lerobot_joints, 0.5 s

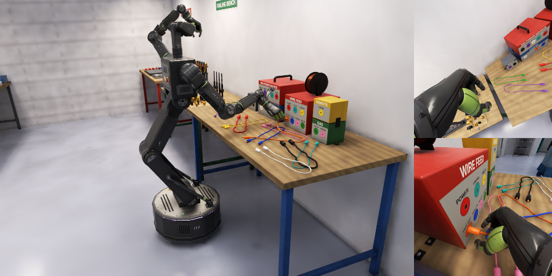R joints 36 12 -26 75 -22 -87 119, 634 -278 862, 58 1 -82, 0 -100 -1, 19, tips 15 23 124, 15 71 125, 6 43 74, -10 40 66, -22 39 59. L joints 26 130 18 89 129 -94 11, 284 409 1403, 0 0 -100, -100 0 0, 19, tips 15 -23 124, 15 -70 126, 6 -44 74, -10 -40 66, -21 -39 60. Torso joints 448. Base. Camera -452 -1950 1457, 29 89 -34, 94 -33 -5
{"right_j1.pos": 35.6, "right_j2.pos": 11.8, "right_j3.pos": -26.0, "right_j4.pos": 75.1, "right_j5.pos": -22.0, "right_j6.pos": -86.9, "right_j7.pos": 119.4, "right_grip.pos": 20, "right_thumb_x.pos": 15.0, "right_thumb_y.pos": 23.2, "right_thumb_z.pos": 124.2, "right_index_x.pos": 15.2, "right_index_y.pos": 71.4, "right_index_z.pos": 125.2, "right_middle_x.pos": 6.3, "right_middle_y.pos": 43.3, "right_middle_z.pos": 73.6, "right_ring_x.pos": -9.8, "right_ring_y.pos": 40.1, "right_ring_z.pos": 66.0, "right_little_x.pos": -21.5, "right_little_y.pos": 39.4, "right_little_z.pos": 58.9, "left_j1.pos": 26.5, "left_j2.pos": 129.6, "left_j3.pos": 17.6, "left_j4.pos": 89.2, "left_j5.pos": 128.8, "left_j6.pos": -93.6, "left_j7.pos": 10.7, "left_grip.pos": 20, "left_thumb_x.pos": 14.6, "left_thumb_y.pos": -22.8, "left_thumb_z.pos": 124.2, "left_index_x.pos": 14.9, "left_index_y.pos": -70.3, "left_index_z.pos": 125.7, "left_middle_x.pos": 6.4, "left_middle_y.pos": -43.8, "left_middle_z.pos": 74.5, "left_ring_x.pos": -10.1, "left_ring_y.pos": -40.1, "left_ring_z.pos": 65.9, "left_little_x.pos": -21.5, "left_little_y.pos": -39.1, "left_little_z.pos": 59.5, "t1.pos": 448.3, "forward.pos": 0.0, "left.pos": 0.0, "turn_left.pos": 0.0}

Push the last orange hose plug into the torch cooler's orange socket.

{"right_j1.pos": 30.6, "right_j2.pos": 15.0, "right_j3.pos": -24.1, "right_j4.pos": 93.0, "right_j5.pos": -21.5, "right_j6.pos": -97.9, "right_j7.pos": 114.2, "right_grip.pos": 20, "right_thumb_x.pos": 14.9, "right_thumb_y.pos": 23.2, "right_thumb_z.pos": 124.0, "right_index_x.pos": 15.2, "right_index_y.pos": 71.0, "right_index_z.pos": 125.3, "right_middle_x.pos": 6.5, "right_middle_y.pos": 43.4, "right_middle_z.pos": 73.7, "right_ring_x.pos": -9.9, "right_ring_y.pos": 40.1, "right_ring_z.pos": 65.4, "right_little_x.pos": -21.4, "right_little_y.pos": 38.7, "right_little_z.pos": 59.4, "left_j1.pos": 26.6, "left_j2.pos": 129.6, "left_j3.pos": 17.6, "left_j4.pos": 89.3, "left_j5.pos": 128.8, "left_j6.pos": -93.6, "left_j7.pos": 10.7, "left_grip.pos": 20, "left_thumb_x.pos": 14.6, "left_thumb_y.pos": -22.9, "left_thumb_z.pos": 124.2, "left_index_x.pos": 14.8, "left_index_y.pos": -70.3, "left_index_z.pos": 125.7, "left_middle_x.pos": 6.3, "left_middle_y.pos": -43.8, "left_middle_z.pos": 74.6, "left_ring_x.pos": -10.1, "left_ring_y.pos": -40.2, "left_ring_z.pos": 65.7, "left_little_x.pos": -21.2, "left_little_y.pos": -39.1, "left_little_z.pos": 59.6, "t1.pos": 448.3, "forward.pos": 0.0, "left.pos": 0.0, "turn_left.pos": 0.0}
